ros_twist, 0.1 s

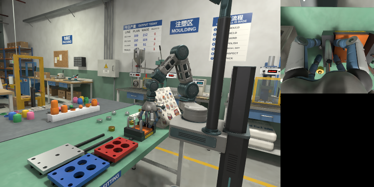R 339 85 854, 4 2 -100, 70 71 4, 61, tips 0 -40 157, 38 0 156, 0 40 157, -40 0 157. Base. Camera -150 972 1207, 53 -83 -15, -84 -54 5

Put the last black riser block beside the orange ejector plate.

twist: {linear: {x: -0.002, y: 0.003, z: 0.033}, angular: {x: 0.00, y: 0.00, z: 0.00}}
gripper: {position: 0.061}
thumb: {thumb_x: 0.000, thumb_y: 0.005, thumb_z: 0.010}
index: {index_x: 0.012, index_y: 0.000, index_z: 0.008}
middle: {middle_x: 0.000, middle_y: 0.000, middle_z: 0.000}
ring: {ring_x: 0.000, ring_y: 0.000, ring_z: 0.000}
cmd_vel: {linear: {x: 0.000, y: 0.000}, angular: {z: 0.00}}
